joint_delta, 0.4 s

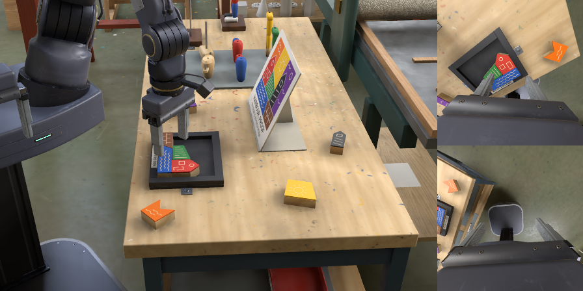R joints -27 20 1 112 -21 60 41, 368 -85 228, 0 0 -100, 0 -100 0, 110. L joints -20 28 -33 122 -9 31 16, 373 257 97, 0 0 -100, 30 -95 0, 69. Torso joints 539. Base. Camera 1234 -276 743, -67 51 -55, 61 79 0

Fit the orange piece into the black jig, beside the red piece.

L550516623449426541243500 B500500500
